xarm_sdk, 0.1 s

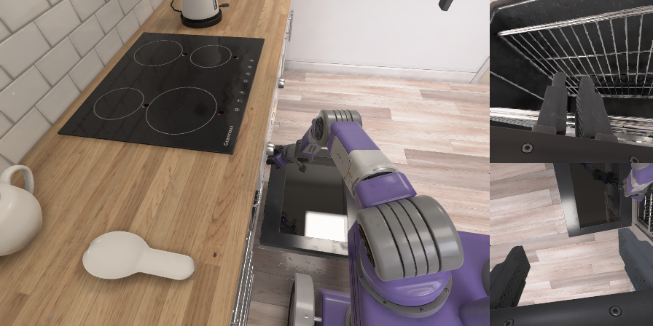R 426 58 1211, 0 0 -100, 0 100 0, 94. L 547 431 524, 32 58 -75, -88 47 0, 15. Camera -166 368 1426, 60 15 -79, 18 -98 -4
right.set_servo_cartesian([425.6, 57.6, 1211.1, 180.0, 0.0, -180.0])
right.set_gripper_position(850)
left.set_servo_cartesian([547.5, 430.6, 523.5, -179.7, 41.6, -118.0])
left.set_gripper_position(132)

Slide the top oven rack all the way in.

right.set_servo_cartesian([425.5, 57.6, 1211.1, 180.0, 0.0, -180.0])
left.set_servo_cartesian([546.8, 453.7, 524.5, -179.8, 41.8, -118.0])
left.set_gripper_position(133)
